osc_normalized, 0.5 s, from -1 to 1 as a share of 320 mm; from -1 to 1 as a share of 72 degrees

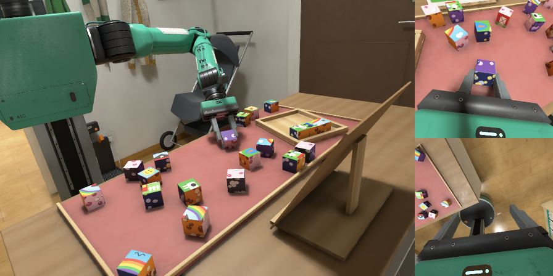R 514 -199 331, 0 0 -100, 0 -100 0, 110. L 401 450 40, 71 -19 -68, -26 -96 -1, 40. Base. Camera 1077 72 385, -83 38 -41, 46 88 -11

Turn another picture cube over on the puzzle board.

[0.001, 0.001, 0.000, 0.000, 0.000, 0.000, -1.00, -0.015, 0.007, -0.018, 0.000, 0.009, -0.002, 0.06, 0.000, 0.000, 0.000]
